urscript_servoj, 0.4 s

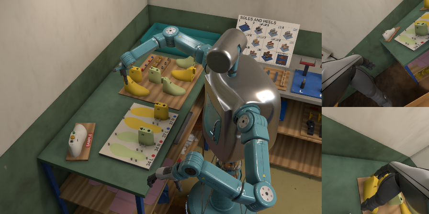R joints 101 67 -107 89 57 -90 111, 490 -534 992, 1 1 -100, 8 -100 -1, 83, tips 15 -2 125, 22 95 126, 4 95 126. L joints 40 69 -11 115 83 -82 2, 450 350 1099, 0 0 -100, -87 50 0, 96, tips 15 12 123, 21 -106 124, 4 -106 125. Torso joints 338. Base. Camera 619 1122 2246, -15 -72 -67, -97 23 -3
servoj([1.7709, 1.1638, -1.8691, 1.5517, 1.0035, -1.5703, 1.9329]) # right
rq_move(35) # right
set_thumb([0.015, -0.002, 0.125]) # right
set_index([0.022, 0.095, 0.126]) # right
set_middle([0.004, 0.095, 0.126]) # right
servoj([0.6976, 1.2041, -0.1931, 2.0099, 1.4405, -1.4337, 0.0287]) # left
rq_move(0) # left
set_thumb([0.015, 0.012, 0.123]) # left
set_index([0.021, -0.106, 0.124]) # left
set_middle([0.004, -0.106, 0.125]) # left
set_torso([0.338])
set_base([0.000, 0.000, 0.0000])

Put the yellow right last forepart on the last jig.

servoj([1.7413, 1.1469, -1.8378, 1.4183, 1.0680, -1.6864, 2.0819]) # right
set_index([0.022, 0.096, 0.126]) # right
set_middle([0.004, 0.096, 0.126]) # right
servoj([0.6974, 1.2045, -0.1927, 2.0108, 1.4407, -1.4339, 0.0294]) # left
set_base([0.000, 0.000, -0.0001])
